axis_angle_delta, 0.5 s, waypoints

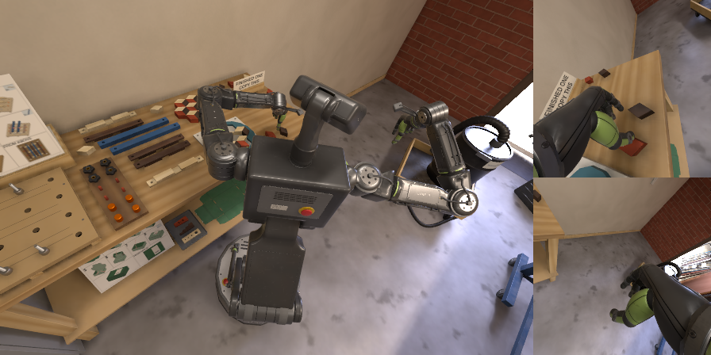R 331 -435 279, 0 1 -100, 96 -27 0, 29, tips 15 16 124, 15 77 126, 7 43 74, -10 40 66, -22 39 59. L 549 13 74, 0 0 -100, -97 25 0, 29, tips 15 -16 125, 15 -77 126, 6 -44 75, -10 -40 66, -21 -39 60. Base. Camera -446 132 889, 61 -7 -79, 6 -99 14

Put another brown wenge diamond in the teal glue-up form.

right position: 0.0 0.0 0.0; gripper: 2.9; thumb: 0.0 0.0 0.0; index: 0.0 0.0 0.0; middle: 0.0 0.0 0.0; ring: 0.0 0.0 0.0; little: 0.0 0.0 -0.1
left position: 1.6 -2.9 -1.7; rotation: 0.07 -0.17 -0.98 3.1; gripper: 3.0; thumb: 0.0 0.0 0.0; index: 0.0 0.0 0.0; middle: 0.0 0.0 0.0; ring: 0.0 0.0 0.0; little: 0.0 0.0 -0.1
base: 0.0 0.0 0.0
